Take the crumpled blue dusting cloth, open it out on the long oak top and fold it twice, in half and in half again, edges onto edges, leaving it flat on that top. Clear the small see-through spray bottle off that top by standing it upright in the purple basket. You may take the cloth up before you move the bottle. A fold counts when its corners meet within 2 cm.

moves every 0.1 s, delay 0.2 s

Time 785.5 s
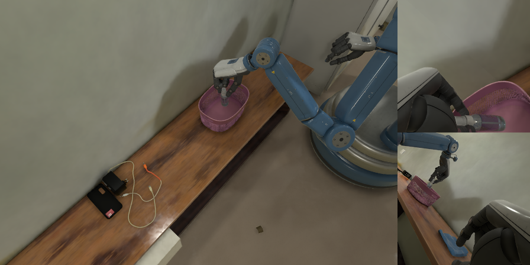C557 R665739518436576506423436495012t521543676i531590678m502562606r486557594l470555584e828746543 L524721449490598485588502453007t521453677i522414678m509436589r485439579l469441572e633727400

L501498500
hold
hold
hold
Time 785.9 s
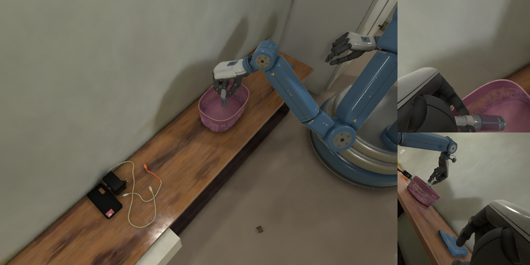C557 R665739518436576506423436495012t521543676i531590678m502562606r486557594l470555584e828746543 L524722449490598486588502453007t521453677i522414678m509436589r485439579l469441572e633727400

hold
hold
hold
hold
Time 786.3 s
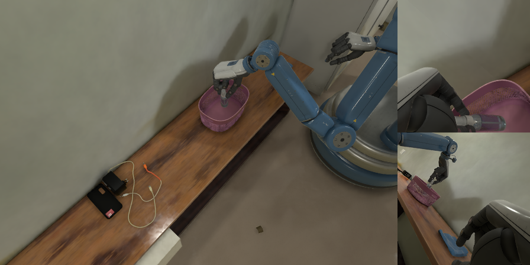C557 R665739518436576506423436495012t521543676i531590678m502562606r486557594l470555584e828746543 L524722449490598486588502453007t521453677i522414678m509436589r485439579l469441572e633727400

hold
hold
hold
hold
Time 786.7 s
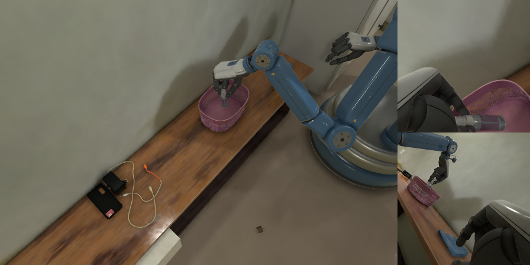C557 R665739518436576506423436495012t521543676i531590678m502562606r486557594l470555584e828746543 L524722449490598486588502453007t521453677i522414678m509436589r485439579l469441572e633727400

hold
hold
hold
hold
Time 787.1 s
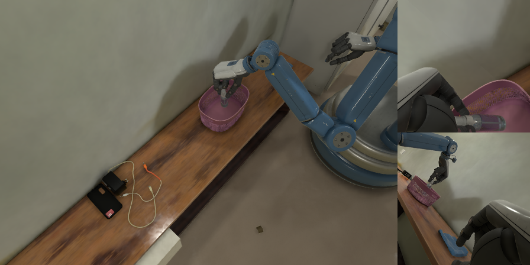C557 R665739518436576506423436495012t521543676i531590678m502562606r486557594l470555584e828746543 L524722449490598486588502453007t521453677i522414678m509436589r485439579l469441572e633727400

hold
hold
hold
hold
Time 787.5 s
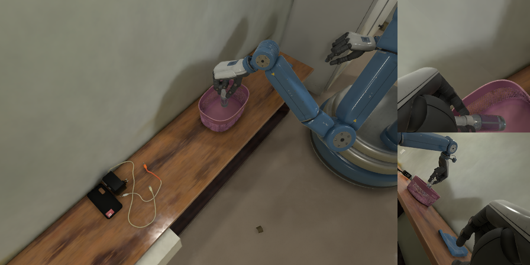C557 R665739518436576506423436495012t521543676i531590678m502562606r486557594l470555584e828746543 L524722449490598486588502453007t521453677i522414678m509436589r485439579l469441572e633727400

hold
hold
hold
hold
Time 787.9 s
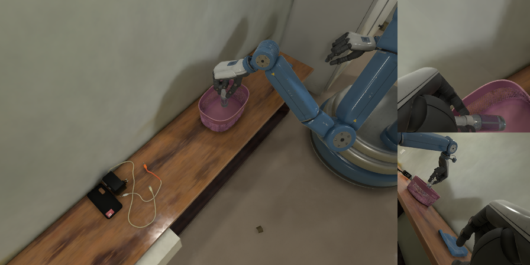C557 R665739518436576506423436495012t521543676i531590678m502562606r486557594l470555584e828746543 L524722449490598486588502453007t521453677i522414678m509436589r485439579l469441572e633727400

hold
hold
hold
hold
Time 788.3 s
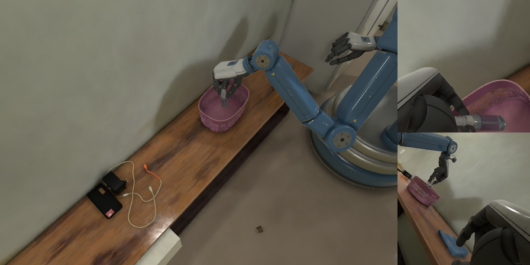C557 R665739518436576506423436495012t521543676i531590678m502562606r486557594l470555584e828746543 L524722449490598486588502453007t521453677i522414678m509436589r485439579l469441572e633727400

hold
hold
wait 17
L501499500499500500500
L502500501498500501500
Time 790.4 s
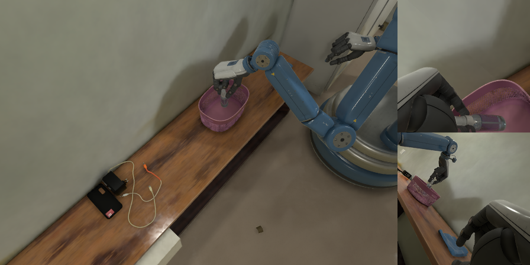C557 R665739518436576506423436495012t521543676i531590678m502562606r486557594l470555584e828746543 L524722449490598486588502453007t521453677i522414678m509436589r485439579l469441572e633727400

L502501503495500503500
L503502504493500504500
L503503505491500505500
L504504505490500506500
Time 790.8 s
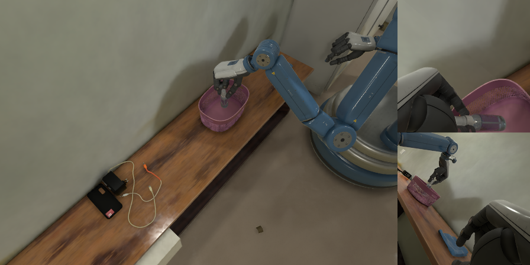C557 R665739518436576506423436495012t521543676i531590678m502562606r486557594l470555584e828746543 L524723449487597481588502453007t521453677i522414678m509436589r485439579l469441572e634727399

L504505505489500506500
L504505505489500506500
L503504505490500505500
L503503504491500505500
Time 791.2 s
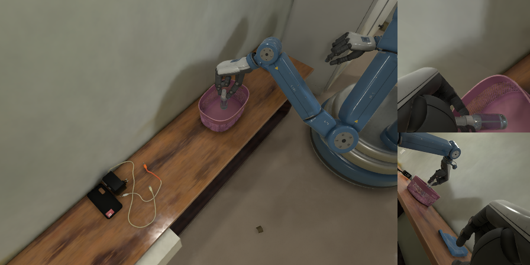C557 R665739518436576506423436495012t521543676i531590678m502562606r486557594l470555584e828746543 L525725450480592467588502453007t521453677i522414678m509436589r485439579l469441572e635726396

L502502503494501504500
L502501502496501502500
hold
hold
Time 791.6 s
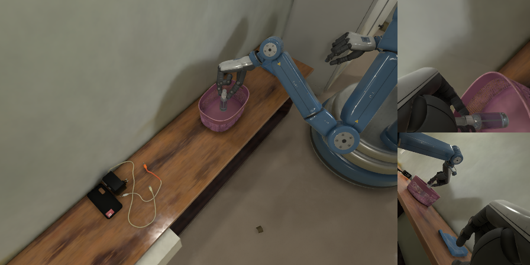C557 R665739518436576506423436495012t521543676i531590678m502562606r486557594l470555584e828746543 L525727451475587457588502452007t521453677i522414678m509436589r485439579l469441572e635725395

hold
hold
hold
hold
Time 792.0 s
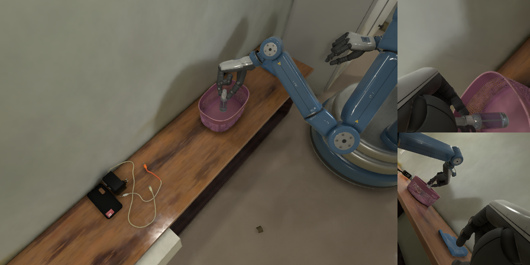C557 R665739518436576506423436495012t521543676i531590678m502562606r486557594l470555584e828746543 L525727451475586456588501452007t521453677i522414678m509436589r485439579l469441572e635725395

hold
hold
hold
hold
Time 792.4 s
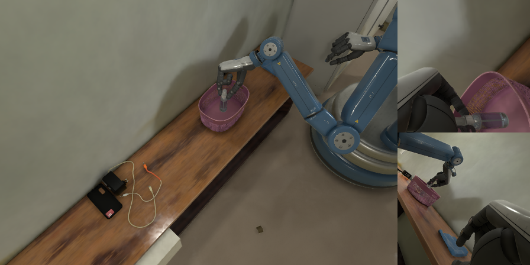C557 R665739518436576506423436495012t521543676i531590678m502562606r486557594l470555584e828746543 L525727451475586456588501452007t521453677i522414678m509436589r485439579l469441572e635725395

hold
hold
hold
hold
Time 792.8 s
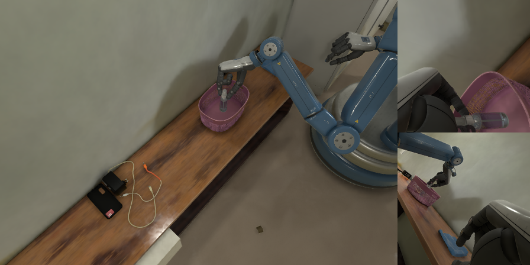C557 R665739518436576506423436495012t521543676i531590678m502562606r486557594l470555584e828746543 L525727451475586456588501452007t521453677i522414678m509436589r485439579l469441572e635725395

hold
hold
hold
hold
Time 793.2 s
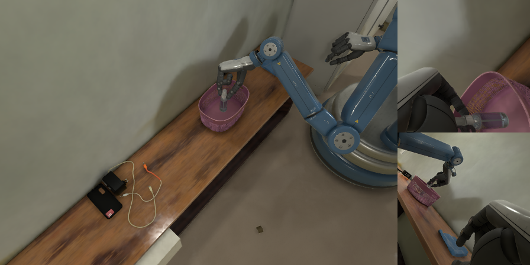C557 R665739518436576506423436495012t521543676i531590678m502562606r486557594l470555584e828746543 L525727451475586456588501452007t521453677i522414678m509436589r485439579l469441572e635725395

hold
hold
hold
hold
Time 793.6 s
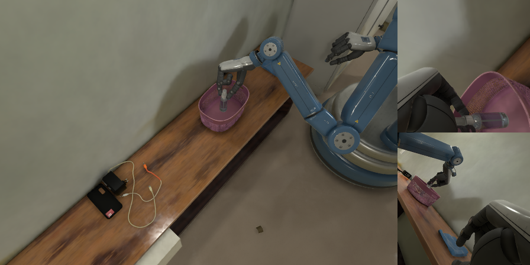C557 R665739518436576506423436495012t521543676i531590678m502562606r486557594l470555584e828746543 L525727451475586456588501452007t521453677i522414678m509436589r485439579l469441572e635725395

hold
hold
hold
hold
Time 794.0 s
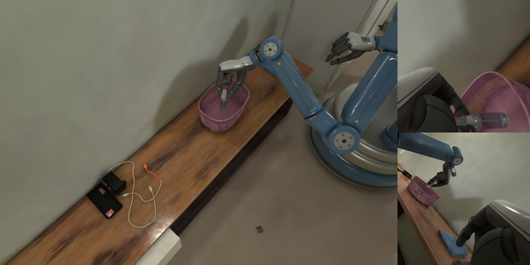C557 R665739518436576506423436495012t521543676i531590678m502562606r486557594l470555584e828746543 L525727451475586456588501452007t521453677i522414678m509436589r485439579l469441572e635725395

hold
hold
hold
hold
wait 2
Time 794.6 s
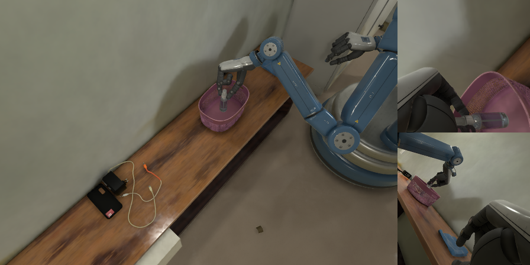C557 R665739518436576506423436495012t521543676i531590678m502562606r486557594l470555584e828746543 L525727451475586456588501452007t521453677i522414678m509436589r485439579l469441572e635725395

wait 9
Lt501484495
hold
hold
hold
hold
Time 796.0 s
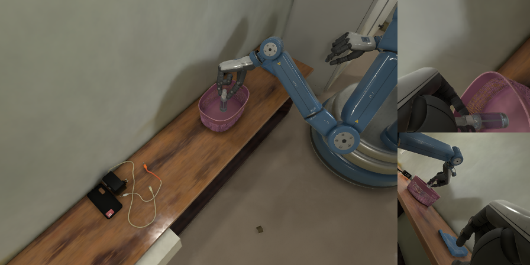C557 R665739518436576506423436495012t521543676i531590678m502562606r486557594l470555584e828746543 L525727451475586456588501452007t521453677i522414678m509436589r485439579l469441572e635725395

L501499500499499501500
L501500500
L502501501498500502500
L502502501497500502500
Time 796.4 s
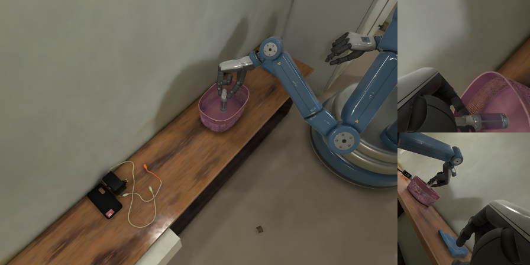C557 R665739518436576506423436495012t521543676i531590678m502562606r486557594l470555584e828746543 L526727451475586456588502453007t520453677i522414678m509436589r485439579l469441572e635725395

L502503501496500502500
L501503501497500502500
L501503501498500502500
L501501500498500501500
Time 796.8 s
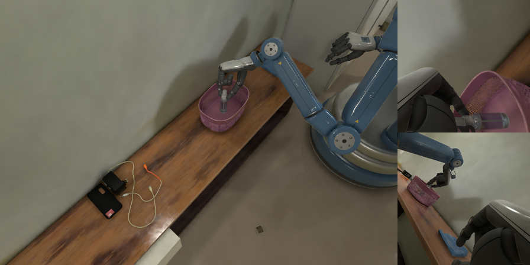C557 R665739518436576506423436495012t521543676i531590678m502562606r486557594l470555584e828746543 L526728452473583452588502453007t520453677i522414678m509436589r485439579l469441572e636725394

hold
hold
L501499500
hold
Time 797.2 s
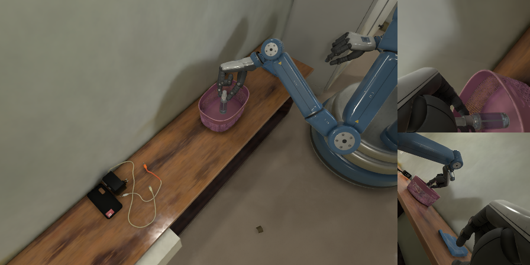C557 R665739518436576506423436495012t521543676i531590678m502562606r486557594l470555584e828746543 L526729452472582450588501453007t520453677i522414678m509436589r485439579l469441572e636725394

hold
hold
L501498500
hold
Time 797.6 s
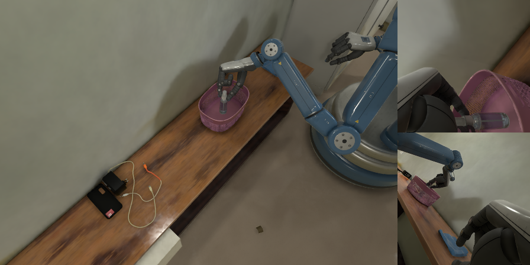C557 R665739518436576506423436495012t521543676i531590678m502562606r486557594l470555584e828746543 L526730452472582450588501453007t520453677i522414678m509436589r485439579l469441572e636725394

hold
L501499500
L501500500
L501501500
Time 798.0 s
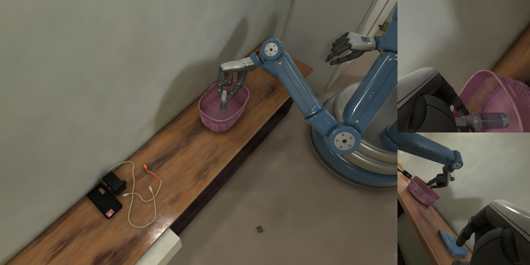C557 R665739518436576506423436495012t521543676i531590678m502562606r486557594l470555584e828746543 L526730452472582450588501453007t520453677i522414678m509436589r485439579l469441572e636725394

L501501500
L501501499
L500501499
hold
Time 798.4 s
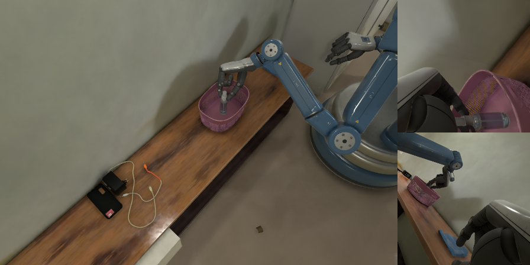C557 R665739518436576506423436495012t521543676i531590678m502562606r486557594l470555584e828746543 L526731452472582450588501453007t520453677i522414678m509436589r485439579l469441572e637725394

L501500500
L501500500
L501501500t503484495
L501501500
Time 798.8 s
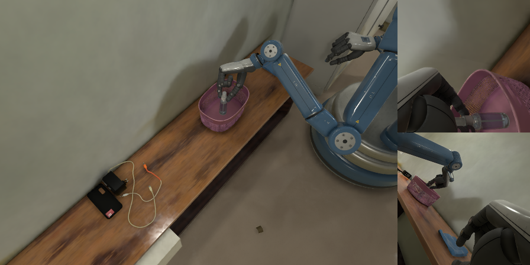C557 R665739518436576506423436495012t521543676i531590678m502562606r486557594l470555584e828746543 L526731452472582450588501453007t520453677i522414678m509436589r485439579l469441572e637726394

L501498500
hold
hold
hold
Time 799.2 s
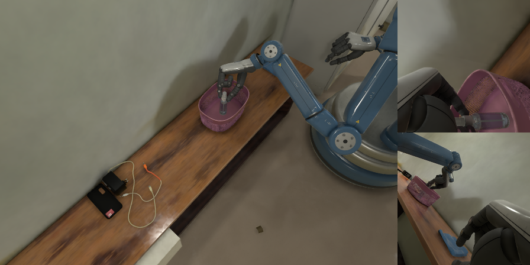C557 R665739518436576506423436495012t521543676i531590678m502562606r486557594l470555584e828746543 L526731452472582450588501453007t521453677i522414678m509436589r485439579l469441572e637726394

hold
hold
hold
hold
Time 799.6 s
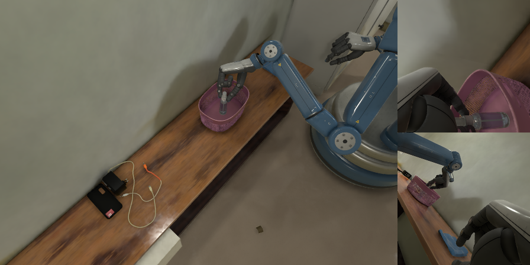C557 R665739518436576506423436495012t521543676i531590678m502562606r486557594l470555584e828746543 L526731452472582450588501453007t521453677i522414678m509436589r485439579l469441572e637726394

hold
hold
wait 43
L501499499t501488497i502513496
Lt500496499i500504499
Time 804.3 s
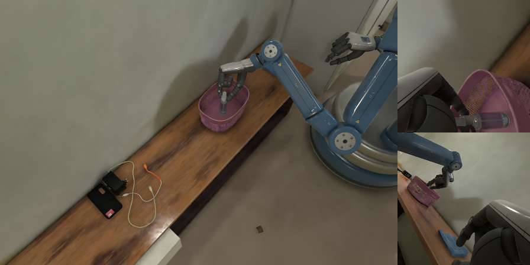C557 R665739518436576506423436495012t521543676i531590678m502562606r486557594l470555584e828746543 L526731452472582450588501453007t521453677i522414678m509436589r485439579l469441572e637726394

Lt500501500i500499500
hold
Li500499500
Lt501500500i500499500
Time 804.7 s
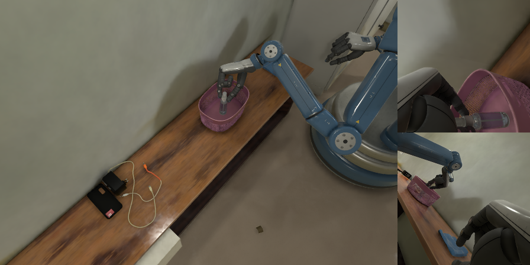C557 R665739518436576506423436495012t521543676i531590678m502562606r486557594l470555584e828746543 L526732452472582450588502453010t520455677i522412679m509436589r485439579l469441572e637726394

L500499500t501503500i500497500
Lt501507499i499494499m500502504r500502503l501502503
L501499500t500510499i499491499m500501505r500501505l500502504
Lt500510500i499490500m500502511r501503510l500503508
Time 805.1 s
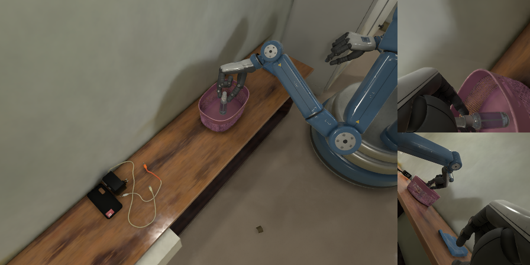C557 R665739518436576506423436495012t521543676i531590678m502562606r486557594l470555584e828746543 L526732452472582450588501453014t521457677i522409678m509436590r485439580l469441572e637726394

Lt500510500i500490500m500499507l500501506
Li500494500m500500504r500500505
Lm500500503r499500503l501500502
Lt500501500m500500503r499500503l501500502
